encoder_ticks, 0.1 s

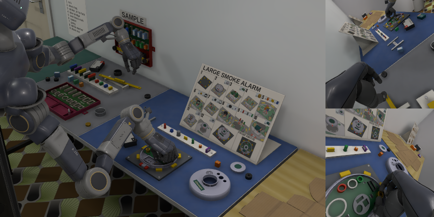R joints 30 44 -71 94 4 -95 72, 538 -152 21, 3 -2 -100, 86 -51 4, 4, tips 17 32 106, 18 60 108, 6 43 67, -10 40 59, -21 40 54. L joints 60 72 -52 47 87 -96 -78, 527 457 115, 0 0 -100, -49 87 0, 12, tips 15 -28 124, 15 -65 125, 7 -44 74, -10 -40 66, -21 -39 59. Torso joints 551. Base. Camera 209 -1402 1070, 21 82 -53, 97 -25 -1
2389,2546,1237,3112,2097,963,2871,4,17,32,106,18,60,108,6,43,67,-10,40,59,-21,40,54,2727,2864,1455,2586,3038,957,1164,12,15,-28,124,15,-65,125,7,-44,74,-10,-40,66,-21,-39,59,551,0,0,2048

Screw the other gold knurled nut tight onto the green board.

2403,2545,1224,3122,2096,973,2867,7,17,29,107,18,63,108,6,43,68,-10,40,60,-21,40,55,2729,2863,1455,2593,3039,956,1168,12,15,-28,124,15,-65,125,6,-44,73,-10,-40,65,-21,-39,59,551,0,0,2048
